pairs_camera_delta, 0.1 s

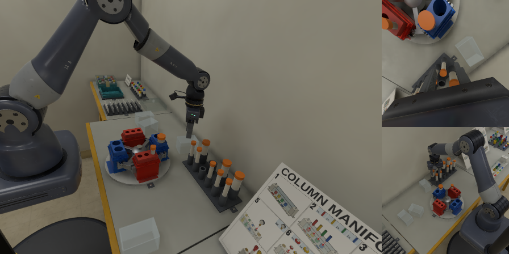R -8 20 767, -15 86 49, -1 -50 87, 45. Base. Camera 1363, 15 -85 -50

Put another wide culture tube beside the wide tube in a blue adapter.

position x=+46 y=+11 z=+10 rotation rx=+0.4 ry=+0.3 rz=-0.4 | base forward=+0 left=+0 turn_left=+0.0
